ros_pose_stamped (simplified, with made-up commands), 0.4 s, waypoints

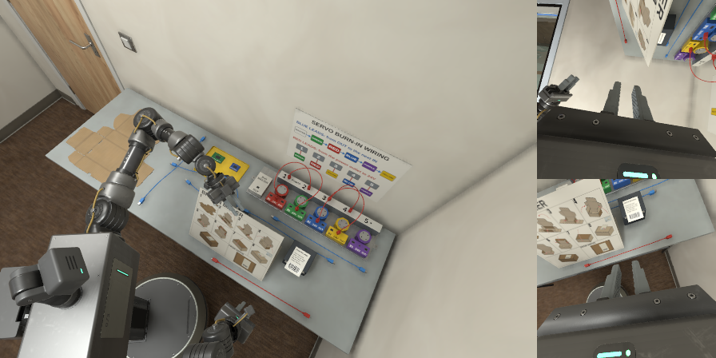R 527 -52 353, 36 43 -82, 77 -64 0, 21. L 511 287 383, 53 -63 -56, 77 64 1, 21. Base. Camera 528 -134 1404, 9 47 -88, 100 -8 6
right_pose: {position: {x: 0.5270, y: -0.0525, z: 0.3527}, orientation: {x: -0.866, y: -0.403, z: -0.268, w: 0.126}}
right_gripper: {position: 0.0208}
left_pose: {position: {x: 0.5108, y: 0.2866, z: 0.3831}, orientation: {x: 0.376, y: 0.800, z: -0.194, w: 0.425}}
left_gripper: {position: 0.0208}
base: {forward: 0.0000, left: 0.0000, turn_left: 0.000}

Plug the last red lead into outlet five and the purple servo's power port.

right_pose: {position: {x: 0.5264, y: -0.0525, z: 0.3531}, orientation: {x: -0.866, y: -0.403, z: -0.269, w: 0.126}}
left_pose: {position: {x: 0.5099, y: 0.2870, z: 0.3843}, orientation: {x: 0.376, y: 0.800, z: -0.194, w: 0.426}}
base: {forward: -0.0001, left: 0.0000, turn_left: -0.094}
